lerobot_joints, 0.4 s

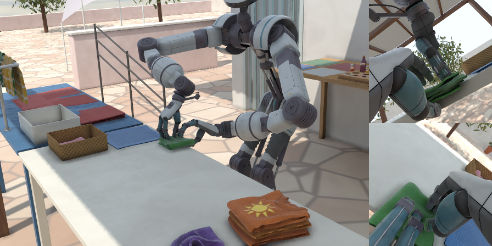R joints 110 24 -108 113 37 -73 97, 655 82 43, 2 1 -100, 99 12 2, 22, tips 21 38 153, 30 81 155, 6 80 154. L joints 63 50 -95 121 -65 -83 109, 603 125 20, 88 -1 -48, -48 1 -88, 56, tips 21 -20 153, 30 -96 155, 6 -96 155. Torso joints 453. Base. Camera 1637 1887 747, -48 -82 -30, -85 52 -5
{"right_j1.pos": 110.2, "right_j2.pos": 24.3, "right_j3.pos": -108.4, "right_j4.pos": 112.9, "right_j5.pos": 36.9, "right_j6.pos": -72.9, "right_j7.pos": 96.6, "right_grip.pos": 18, "right_thumb_x.pos": 21.2, "right_thumb_y.pos": 38.0, "right_thumb_z.pos": 152.8, "right_index_x.pos": 29.8, "right_index_y.pos": 80.7, "right_index_z.pos": 154.8, "right_middle_x.pos": 6.1, "right_middle_y.pos": 79.6, "right_middle_z.pos": 154.5, "left_j1.pos": 63.3, "left_j2.pos": 50.0, "left_j3.pos": -94.7, "left_j4.pos": 120.5, "left_j5.pos": -65.3, "left_j6.pos": -83.2, "left_j7.pos": 108.8, "left_grip.pos": 47, "left_thumb_x.pos": 21.5, "left_thumb_y.pos": -19.9, "left_thumb_z.pos": 153.0, "left_index_x.pos": 30.0, "left_index_y.pos": -96.4, "left_index_z.pos": 154.7, "left_middle_x.pos": 5.9, "left_middle_y.pos": -96.3, "left_middle_z.pos": 154.6, "t1.pos": 452.7, "forward.pos": 0.0, "left.pos": 0.0, "turn_left.pos": 0.0}

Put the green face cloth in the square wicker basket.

{"right_j1.pos": 115.8, "right_j2.pos": 30.0, "right_j3.pos": -107.4, "right_j4.pos": 115.0, "right_j5.pos": 46.0, "right_j6.pos": -67.3, "right_j7.pos": 86.0, "right_grip.pos": 26, "right_thumb_x.pos": 21.2, "right_thumb_y.pos": 31.8, "right_thumb_z.pos": 152.9, "right_index_x.pos": 29.8, "right_index_y.pos": 83.7, "right_index_z.pos": 154.8, "right_middle_x.pos": 6.1, "right_middle_y.pos": 84.3, "right_middle_z.pos": 154.4, "left_j1.pos": 63.8, "left_j2.pos": 50.2, "left_j3.pos": -94.4, "left_j4.pos": 121.5, "left_j5.pos": -64.7, "left_j6.pos": -83.1, "left_j7.pos": 108.0, "left_grip.pos": 47, "left_thumb_x.pos": 21.6, "left_thumb_y.pos": -19.7, "left_thumb_z.pos": 153.0, "left_index_x.pos": 30.0, "left_index_y.pos": -96.4, "left_index_z.pos": 154.6, "left_middle_x.pos": 6.0, "left_middle_y.pos": -96.3, "left_middle_z.pos": 154.6, "t1.pos": 452.4, "forward.pos": 0.1, "left.pos": 0.0, "turn_left.pos": 0.0}
